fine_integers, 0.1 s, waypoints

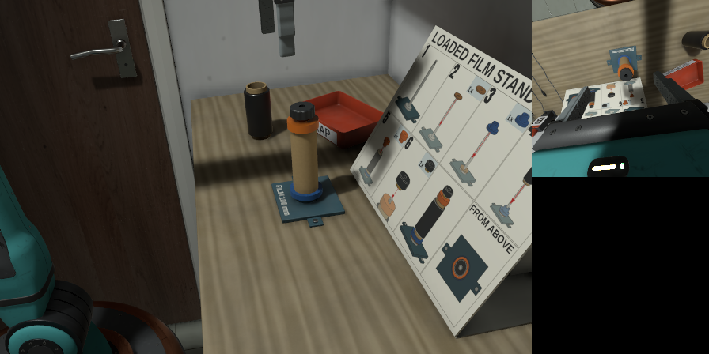R 543 -65 1168, 0 0 -100, 0 100 0, 110. Camera 384 -800 1391, 14 84 -53, 97 -21 -8
54264,-6517,116778,1,-31406,-1,11000

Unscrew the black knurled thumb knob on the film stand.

54264,-6517,116778,1,-31406,-1,7000
